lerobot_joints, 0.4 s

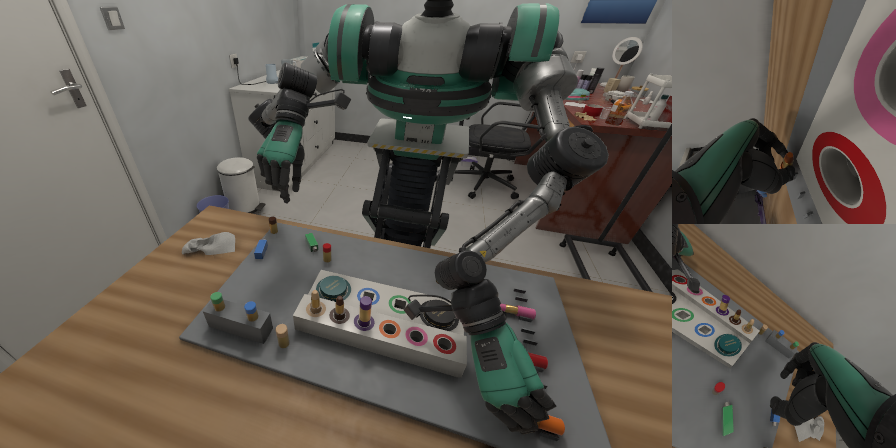R joints 20 48 -14 136 36 -94 40, 428 -219 972, 0 0 -100, 100 1 0, 18, tips 15 24 124, 15 70 125, 6 43 75, -10 40 66, -21 39 59. L joints 64 19 -75 56 6 -74 37, 657 247 812, -1 70 -71, -100 -1 0, 2, tips 15 -35 124, 16 -60 125, 7 -44 68, -10 -40 60, -21 -40 55. Torso joints 275. Base. Camera 928 51 1292, -77 -26 -59, -32 95 0
{"right_j1.pos": 20.1, "right_j2.pos": 48.4, "right_j3.pos": -13.7, "right_j4.pos": 136.1, "right_j5.pos": 36.1, "right_j6.pos": -94.2, "right_j7.pos": 40.1, "right_grip.pos": 18, "right_thumb_x.pos": 15.1, "right_thumb_y.pos": 23.9, "right_thumb_z.pos": 123.9, "right_index_x.pos": 15.5, "right_index_y.pos": 69.8, "right_index_z.pos": 125.1, "right_middle_x.pos": 6.4, "right_middle_y.pos": 43.4, "right_middle_z.pos": 74.6, "right_ring_x.pos": -9.8, "right_ring_y.pos": 40.2, "right_ring_z.pos": 66.5, "right_little_x.pos": -21.3, "right_little_y.pos": 38.6, "right_little_z.pos": 59.5, "left_j1.pos": 63.5, "left_j2.pos": 18.8, "left_j3.pos": -74.8, "left_j4.pos": 56.4, "left_j5.pos": 5.5, "left_j6.pos": -74.4, "left_j7.pos": 37.0, "left_grip.pos": 2, "left_thumb_x.pos": 15.3, "left_thumb_y.pos": -34.6, "left_thumb_z.pos": 124.1, "left_index_x.pos": 16.4, "left_index_y.pos": -60.1, "left_index_z.pos": 125.2, "left_middle_x.pos": 6.5, "left_middle_y.pos": -43.7, "left_middle_z.pos": 68.1, "left_ring_x.pos": -9.6, "left_ring_y.pos": -39.8, "left_ring_z.pos": 60.3, "left_little_x.pos": -21.1, "left_little_y.pos": -39.6, "left_little_z.pos": 55.0, "t1.pos": 274.5, "forward.pos": 0.0, "left.pos": 0.0, "turn_left.pos": 0.0}

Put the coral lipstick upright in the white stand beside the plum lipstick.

{"right_j1.pos": 20.2, "right_j2.pos": 48.5, "right_j3.pos": -13.6, "right_j4.pos": 136.1, "right_j5.pos": 36.2, "right_j6.pos": -94.3, "right_j7.pos": 40.1, "right_grip.pos": 19, "right_thumb_x.pos": 15.2, "right_thumb_y.pos": 23.6, "right_thumb_z.pos": 123.9, "right_index_x.pos": 15.4, "right_index_y.pos": 70.0, "right_index_z.pos": 125.1, "right_middle_x.pos": 6.3, "right_middle_y.pos": 43.4, "right_middle_z.pos": 74.7, "right_ring_x.pos": -9.8, "right_ring_y.pos": 40.2, "right_ring_z.pos": 66.6, "right_little_x.pos": -21.1, "right_little_y.pos": 38.5, "right_little_z.pos": 59.4, "left_j1.pos": 64.4, "left_j2.pos": 25.1, "left_j3.pos": -68.7, "left_j4.pos": 70.0, "left_j5.pos": 17.0, "left_j6.pos": -76.4, "left_j7.pos": 36.0, "left_grip.pos": 0, "left_thumb_x.pos": 16.1, "left_thumb_y.pos": -45.5, "left_thumb_z.pos": 120.8, "left_index_x.pos": 17.7, "left_index_y.pos": -50.1, "left_index_z.pos": 122.0, "left_middle_x.pos": 6.6, "left_middle_y.pos": -43.7, "left_middle_z.pos": 64.6, "left_ring_x.pos": -9.6, "left_ring_y.pos": -40.8, "left_ring_z.pos": 56.8, "left_little_x.pos": -21.2, "left_little_y.pos": -40.6, "left_little_z.pos": 52.5, "t1.pos": 273.9, "forward.pos": 0.0, "left.pos": 0.1, "turn_left.pos": 0.0}
